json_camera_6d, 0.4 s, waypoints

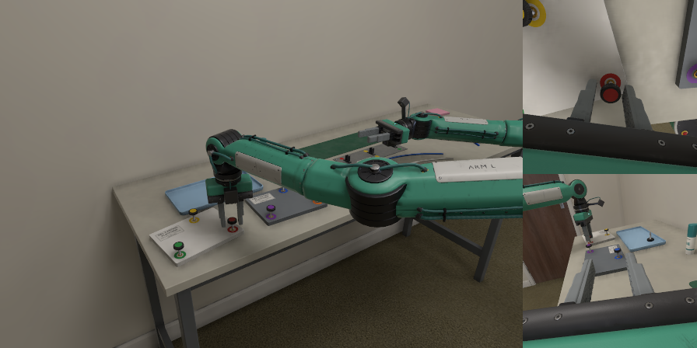R 332 -119 1179, -93 19 -32, -37 -42 83, 40. L -77 121 969, 3 89 46, 98 -12 17, 34. Camera 590, -3 -89 -46
{"right": {"position": [0.332, -0.119, 1.179], "rotation": [-0.027, -0.886, -0.464, -0.370, -0.422, 0.828], "gripper": 0.040}, "left": {"position": [-0.077, 0.121, 0.969], "rotation": [-0.205, -0.446, 0.871, 0.978, -0.122, 0.168], "gripper": 0.034}}

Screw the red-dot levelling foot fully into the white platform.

{"right": {"position": [0.332, -0.119, 1.179], "rotation": [-0.027, -0.886, -0.464, -0.370, -0.422, 0.828], "gripper": 0.040}, "left": {"position": [-0.077, 0.120, 0.970], "rotation": [-0.207, -0.445, 0.872, 0.978, -0.124, 0.169], "gripper": 0.028}}
